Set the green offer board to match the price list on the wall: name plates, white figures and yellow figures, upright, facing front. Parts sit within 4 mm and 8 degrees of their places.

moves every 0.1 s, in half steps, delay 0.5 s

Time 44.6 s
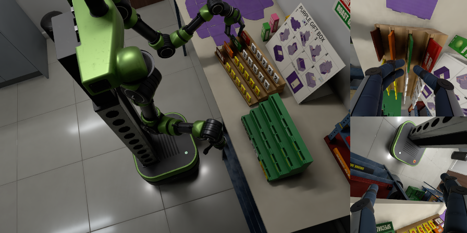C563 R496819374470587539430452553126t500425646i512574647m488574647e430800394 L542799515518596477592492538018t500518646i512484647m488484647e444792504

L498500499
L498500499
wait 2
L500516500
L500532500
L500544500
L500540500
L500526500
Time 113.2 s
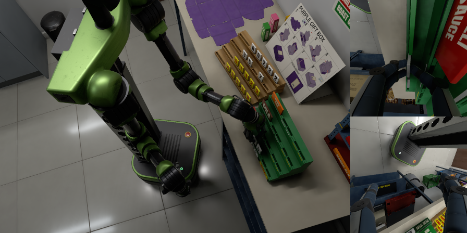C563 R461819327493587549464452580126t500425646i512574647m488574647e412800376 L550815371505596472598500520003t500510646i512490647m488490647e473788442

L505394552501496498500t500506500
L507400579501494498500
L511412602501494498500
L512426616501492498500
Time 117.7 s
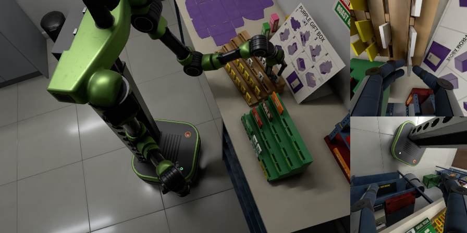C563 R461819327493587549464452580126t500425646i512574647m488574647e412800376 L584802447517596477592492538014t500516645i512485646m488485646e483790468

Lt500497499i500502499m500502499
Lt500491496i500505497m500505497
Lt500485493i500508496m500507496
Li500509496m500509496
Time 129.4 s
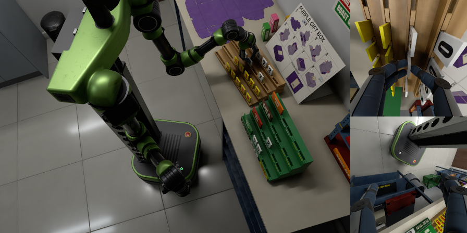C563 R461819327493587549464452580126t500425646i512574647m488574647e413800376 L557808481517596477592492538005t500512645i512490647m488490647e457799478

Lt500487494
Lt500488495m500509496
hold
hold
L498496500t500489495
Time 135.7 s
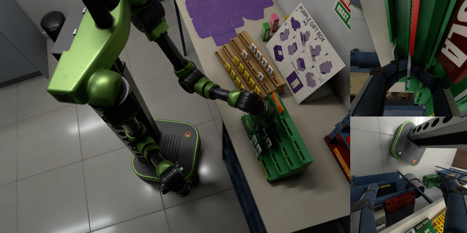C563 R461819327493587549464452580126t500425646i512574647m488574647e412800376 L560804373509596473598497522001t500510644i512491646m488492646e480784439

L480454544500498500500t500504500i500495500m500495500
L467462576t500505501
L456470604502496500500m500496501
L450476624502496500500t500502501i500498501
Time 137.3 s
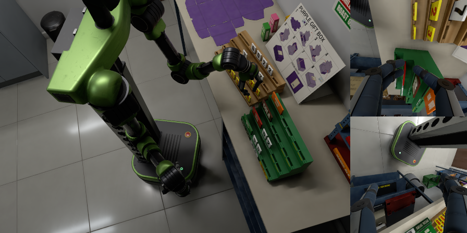C563 R461819327493587549464452580126t500425646i512574647m488574647e413800376 L549790424513596474596495529018t500518645i512483647m488483647e468795463

L525502644501494498500
L525504642501494498500
L526506640501494498500
L524508632
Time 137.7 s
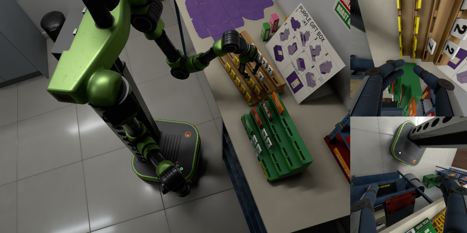C563 R461819327493587549464452580126t500425646i512574647m488574647e413800376 L553790448515596475594494533018t500518645i512483647m488483647e466797470

L522508622502496500500
L516512597
L511514571
L506510540
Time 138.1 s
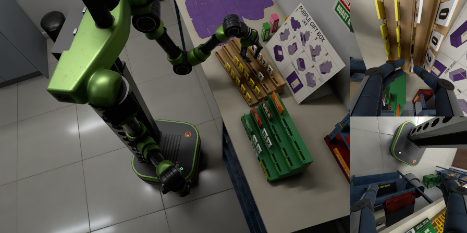C563 R461819327493587549464452580126t500425646i512574647m488574647e413800376 L558791472516596476593493536018t500518645i512483647m488483647e468796477

hold
hold
hold
hold
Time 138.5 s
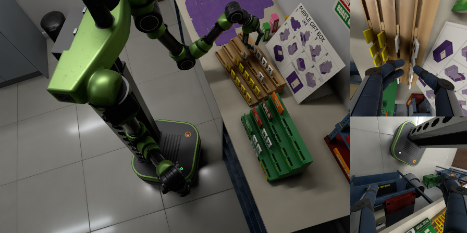C563 R461819328493587549464452580126t500425646i512574647m488574647e413800376 L562793493517596476592493538018t500518645i512483647m488483647e471795484

hold
L498500499
L497500497
hold
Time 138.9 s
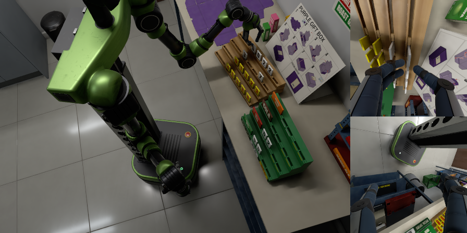C563 R461819328493587549464452580126t500425646i512574647m488574647e413800376 L563794498517596477592493538018t500518645i512483647m488483647e472795485

hold
hold
L500516500
L500532500
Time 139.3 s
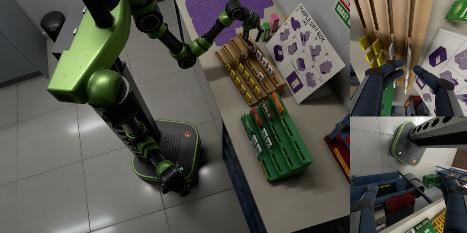C563 R461819328493587549464452580126t500425646i512574647m488574647e413800376 L563794498517596477592492538018t500518645i512483647m488483647e472795485

L500544500
L498540500502500500500
L498526500
L498512500
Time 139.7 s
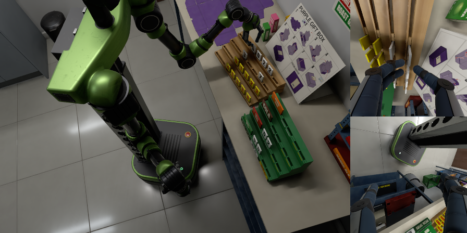C563 R461819328493587549464452580126t500425646i512574647m488574647e413800376 L563794498517596477592492538018t500518645i512483647m488483647e471795485

hold
Lt500496500i500505500m500504500
Lt500495500i500506500m500505500
L498500499i500506500m500505500
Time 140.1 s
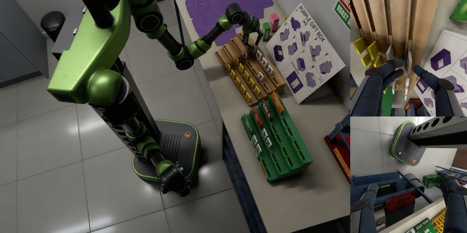C563 R461819328493587549464452580126t500425646i512574647m488574647e413800376 L563801498517596477592492538018t500518645i512483647m488483647e468796484

Lt500495500i500506500m500505500
Lt500495500i500506500m500505500
Lt500495500i500506499m500505500
Lt500501500i500502499m500505500
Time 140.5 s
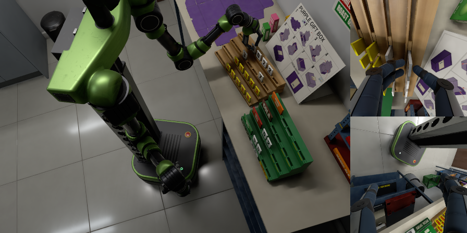C563 R461819328493587549464452580126t500425646i512574647m488574647e413800376 L563802498517596478592492538015t500516645i512485647m488485647e467796484

Lt500496498i500504498m500503499
Lt500491496i500508497m500506497
Lt500485493i500511495m500508495
Lt500485493i500512495m500509495
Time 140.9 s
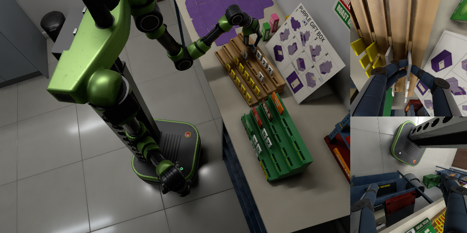C563 R461819328493587549464452580126t500425646i512574647m488574647e413800376 L563802498517596478592492538004t500511646i512491648m488490647e467796484

L498498500
Lt500487494
hold
L498494500
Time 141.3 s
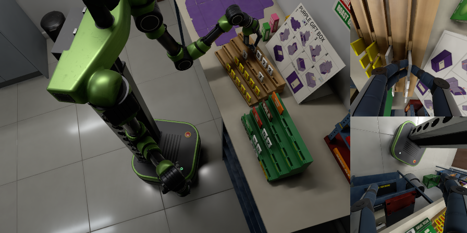C563 R461819328493587549464452580126t500425646i512574647m488574647e413800376 L563802498517596478592492538003t500511645i512492647m488492647e467796484

L498474500
L497454497
L492442483
L487446462
L476456428498502500500
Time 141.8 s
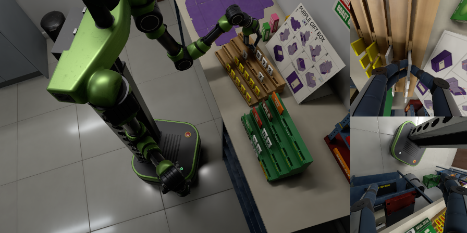C563 R461819328493587549464452580126t500425646i512574647m488574647e413800376 L563802498517596478592492538001t500510645i512492647m488492646e467796484

L468466397498504500500
L463474373496504501500
L460480364496504501500
L460484362496506501500
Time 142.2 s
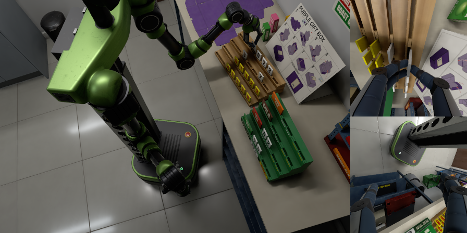C563 R461819328493587549464452580126t500425646i512574647m488574647e413800376 L563797497517596478592492538001t500510645i512492647m488492646e470795484

L459486360497506503500
L462486361495506503500
L465486360495506503500
L471486359494508501500
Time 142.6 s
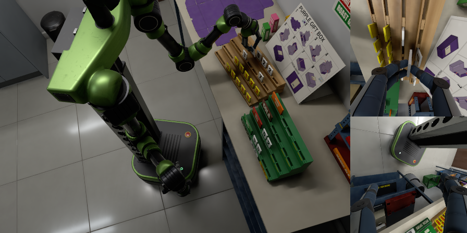C563 R461819328493587549464452580126t500425646i512574647m488574647e413800376 L559790482517596477593492536001t500510645i512492647m488492646e469796480

L477488357494508501500
L487488357494508501500
L496490357494508501500
L508490356494508501500
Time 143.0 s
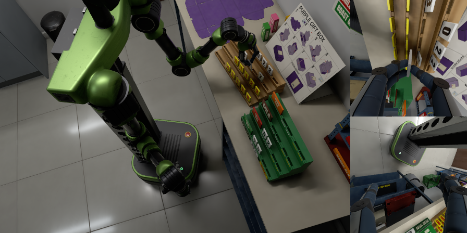C563 R461819327493587549464452580126t500425646i512574647m488574647e413800376 L552788459515596475594494534001t500510645i512492647m488492646e466797473

L518490357494506501500
L531490360494506501500
L541490364494506501500
L552492368494506501500
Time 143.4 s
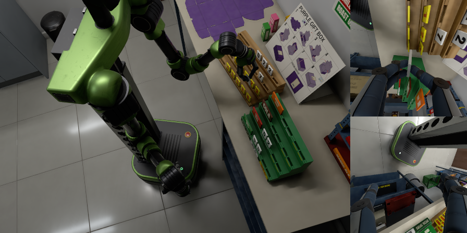C563 R461819327493587549464452580126t500425646i512574647m488574647e413800376 L548786435513595472595496530001t500510645i512492647m488492646e468796466

L563492371494506501500
L570494376494506501500
L573496379
L571498386496504501500
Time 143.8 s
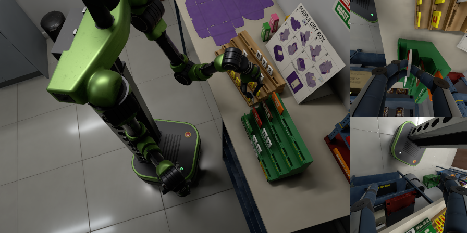C563 R461819327493587549464452580126t500425646i512574647m488574647e413800376 L550784411511594469596498527001t500510645i512492647m488492646e474792456

L565500397
L552504419
L537508441
L521508468t500488495i500513494m500510496
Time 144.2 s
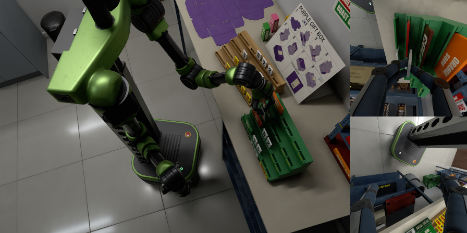C563 R461819327493587549464452580126t500425646i512574647m488574647e412800376 L559784388508594466597500523001t500510645i512492647m488492646e483784444

hold
hold
hold
hold
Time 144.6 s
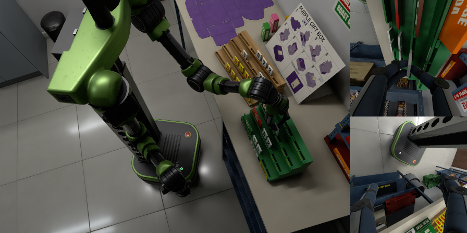C563 R461819327493587549464452580126t500425646i512574647m488574647e412800376 L570784369506593465598501521001t500510645i512492647m488492646e491773434

hold
hold
L499498506
hold
